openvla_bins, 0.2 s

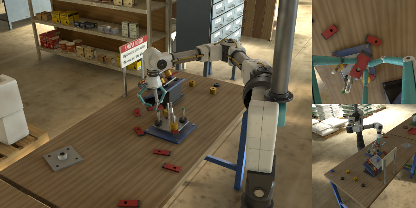R -11 40 1763, 1 88 48, -22 -46 86, 29, tips 0 -28 166, 11 12 164, -13 13 165. Base. Camera 988, -1 -88 -48

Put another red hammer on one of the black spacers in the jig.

129 131 130 129 129 127 20 128 128 128 128 128 128 128 128 128 128 128 128
